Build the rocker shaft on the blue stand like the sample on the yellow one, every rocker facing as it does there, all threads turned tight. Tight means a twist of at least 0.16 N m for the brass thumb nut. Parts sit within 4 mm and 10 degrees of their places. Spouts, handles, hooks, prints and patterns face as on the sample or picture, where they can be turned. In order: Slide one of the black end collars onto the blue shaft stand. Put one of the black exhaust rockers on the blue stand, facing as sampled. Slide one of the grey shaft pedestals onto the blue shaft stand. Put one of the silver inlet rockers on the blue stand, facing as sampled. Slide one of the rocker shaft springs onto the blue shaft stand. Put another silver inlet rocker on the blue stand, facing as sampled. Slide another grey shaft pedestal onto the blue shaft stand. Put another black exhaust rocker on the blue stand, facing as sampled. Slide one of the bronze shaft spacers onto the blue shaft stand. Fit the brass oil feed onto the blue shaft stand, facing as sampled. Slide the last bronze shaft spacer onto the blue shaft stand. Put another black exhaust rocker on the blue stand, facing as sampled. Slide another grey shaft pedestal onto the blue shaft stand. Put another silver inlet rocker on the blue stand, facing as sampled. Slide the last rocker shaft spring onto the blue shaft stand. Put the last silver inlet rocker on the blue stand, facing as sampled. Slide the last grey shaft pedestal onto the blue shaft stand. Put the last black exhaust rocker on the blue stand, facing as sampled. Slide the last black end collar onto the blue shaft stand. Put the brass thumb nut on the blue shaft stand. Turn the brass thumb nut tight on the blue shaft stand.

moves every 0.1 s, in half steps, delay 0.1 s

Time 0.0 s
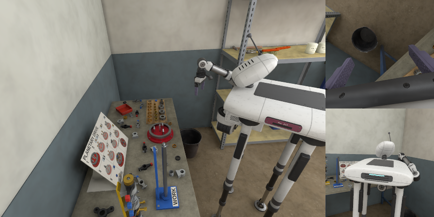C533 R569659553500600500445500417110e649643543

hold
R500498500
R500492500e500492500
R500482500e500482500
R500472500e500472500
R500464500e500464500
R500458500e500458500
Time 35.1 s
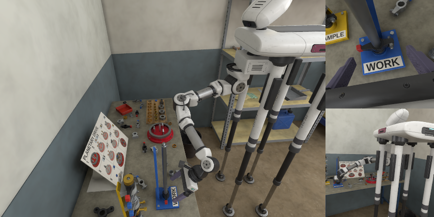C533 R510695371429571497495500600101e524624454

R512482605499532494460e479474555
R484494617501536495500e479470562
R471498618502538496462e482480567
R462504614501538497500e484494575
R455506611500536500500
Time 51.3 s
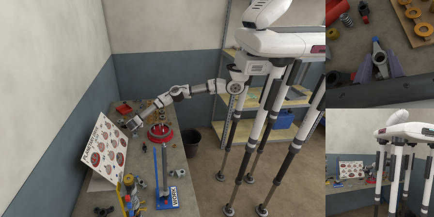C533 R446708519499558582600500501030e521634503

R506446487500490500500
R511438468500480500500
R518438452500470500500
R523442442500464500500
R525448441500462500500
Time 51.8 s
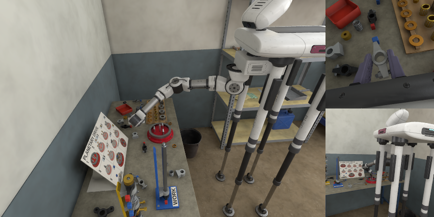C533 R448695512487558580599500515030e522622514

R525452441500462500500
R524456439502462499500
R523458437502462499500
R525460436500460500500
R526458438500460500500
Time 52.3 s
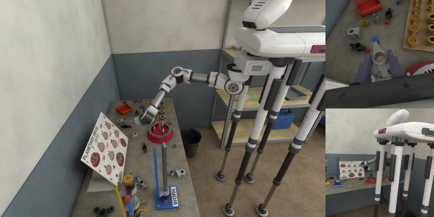C533 R455682497461558572588500548030e525609522

R524460439500462500500
R523462437500462500500
R524462439500462500500
R524460439500460500500e512454504
R526460438500460500500
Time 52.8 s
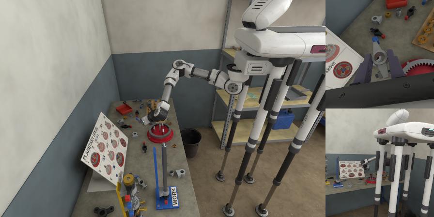C533 R461672480438558553565500576030e527598525

R526462438500462500500
R526462438500462500500
R524462439500460500500
R524460439501460502500
R525462436500462500500
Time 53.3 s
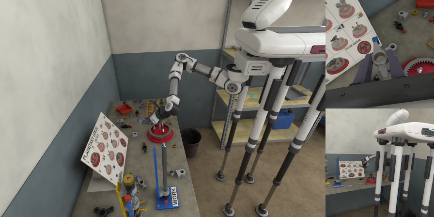C533 R468662464423558528534500594030e531588527

R525462436500462500500e512498521
R526462438500460500500e514502527
R526462438498460501500e515494521
R526460438498460501500e512504521
R527462437500460500500e510514524
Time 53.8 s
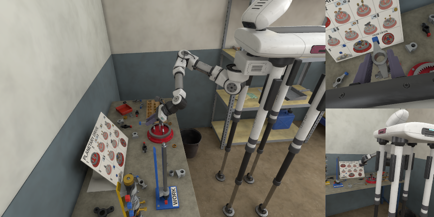C533 R475652448419558499499500600030e535584531

R526462438500462500500e509500515
R526460438500462500500e507504512
R526460438500460500500e505516516
R526462438498460501500
R526462438498460501500
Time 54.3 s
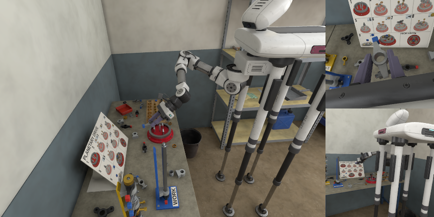C533 R482641429425559469461499592030e537587536

R527460437500460500500
R528460439501460502500
R528460439500462500500e495506496
R528462439500462500500
R526462438498460501500
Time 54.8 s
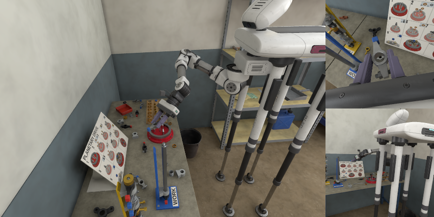C533 R490632413441559445431499573030e536585534

R527460437498460501500e486506485
R528460439500460500500e481516481
R528462439500460500500e482506474
R527462440500460500500
R528460439500462500500
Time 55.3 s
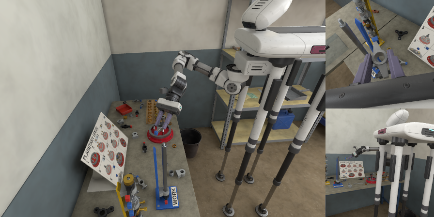C533 R496623398462559429412499547030e533586530

R528462439498462501500
R526464442498462501500
R525468448500464500500
R518474461500474500500
R512482474498484501500
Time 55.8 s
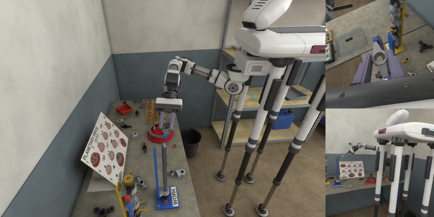C533 R503613383488559420401500514030e526591519

R507492489498492501500
hold
hold
R494500487
R488500472
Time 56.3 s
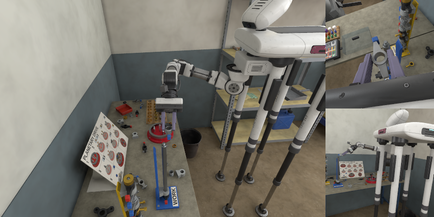C533 R505611379494559419400499506030e524594514

R481504453503500501500
R477508442
R482514450
R488522472
R495524491
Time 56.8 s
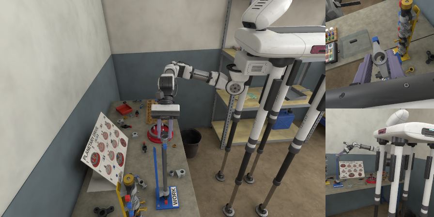C533 R501613368495560420400499506030e521593503

R497526499
R500532500
R500546500
R498572501
R500590500
